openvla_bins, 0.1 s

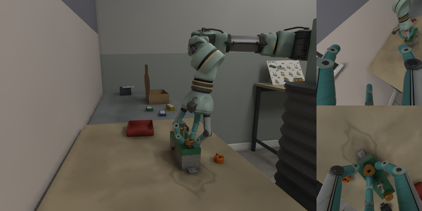R 95 103 623, -18 96 20, -61 -26 75, 31, tips 0 -24 146, 21 11 146, -20 12 146. L 273 -42 209, -89 2 46, 46 0 89, 142, tips 0 82 147, 71 -41 147, -71 -41 147. Base. Camera 337, -2 -97 -23

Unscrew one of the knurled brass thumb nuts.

128 128 128 126 172 131 60 128 127 128 129 128 128 127 128 128 128 128 128 128 128 128 255 128 128 128 128 128 128 128 128 128 128 128 128
